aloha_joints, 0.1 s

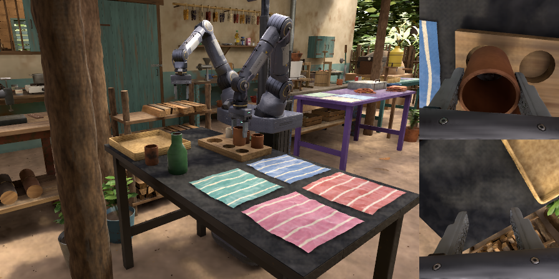R joints -2 19 10 106 -26 62 -35, 418 -189 242, 0 0 -100, 87 -50 0, 51. L joints 3 27 -6 116 -29 38 15, 400 264 119, 0 0 -100, 0 -100 0, 59. Torso joints 539. Base. Camera 1348 1259 480, -59 -76 -27, -79 62 -1
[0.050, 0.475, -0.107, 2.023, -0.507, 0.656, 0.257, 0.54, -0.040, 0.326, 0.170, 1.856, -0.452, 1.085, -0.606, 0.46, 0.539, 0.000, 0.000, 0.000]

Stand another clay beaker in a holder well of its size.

[0.104, 0.485, -0.094, 2.062, -0.555, 0.602, 0.272, 0.49, -0.040, 0.326, 0.170, 1.856, -0.452, 1.085, -0.606, 0.46, 0.539, 0.000, 0.000, 0.000]
